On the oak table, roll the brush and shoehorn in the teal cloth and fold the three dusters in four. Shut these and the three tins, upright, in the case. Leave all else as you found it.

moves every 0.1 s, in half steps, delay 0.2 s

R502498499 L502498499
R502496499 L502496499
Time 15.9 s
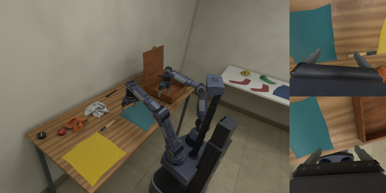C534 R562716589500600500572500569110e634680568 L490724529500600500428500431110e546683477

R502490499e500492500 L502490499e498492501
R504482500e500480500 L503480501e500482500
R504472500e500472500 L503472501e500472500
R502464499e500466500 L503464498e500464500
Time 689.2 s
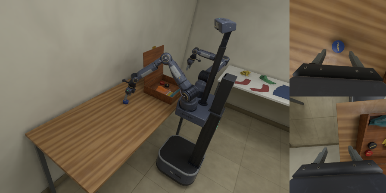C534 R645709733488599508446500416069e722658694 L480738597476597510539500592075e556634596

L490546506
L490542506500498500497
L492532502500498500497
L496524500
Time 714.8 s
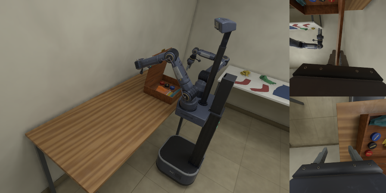C534 R644709733488599508446500416069e722658694 L532666651550518585417483553013e561615569

L543512470511500519500
L543514470511500519500
L543516470511500519500
L543518470511500519500
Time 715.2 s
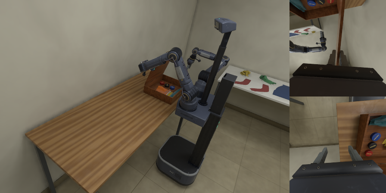C534 R645709733488599508446500416069e722658694 L540669645548517586420468551013e565611563

L543520470511502519500
L543524470513502518500
L543526470514500520500
L541528471512500521500
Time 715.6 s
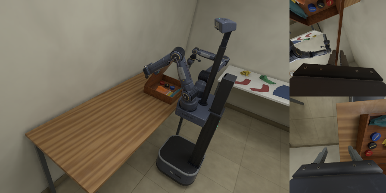C534 R644709733488599508446500416069e722658694 L549673639547516587426453548013e569609558

L541530471512500521500
L539532472511500519500
L538532473513500518500
L536536474514502520500
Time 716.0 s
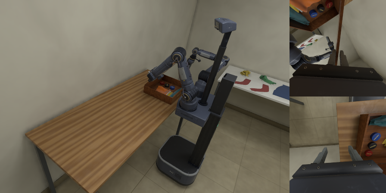C534 R644709733488599508446500416069e722658694 L557679634544514589433440543013e570608555

L536538474512502521500
L534540475512500521500
L533542476514500520500
L532544479514500520500
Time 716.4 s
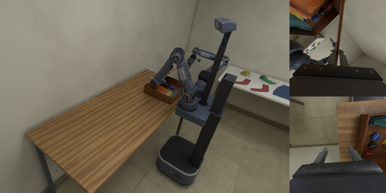C534 R644709733488599508446500416069e722658694 L565688629542512590444425536013e566610555

L530544480511500519500
L527544482511500519500
L525542483513502518500
L522544482513502518500e453542527
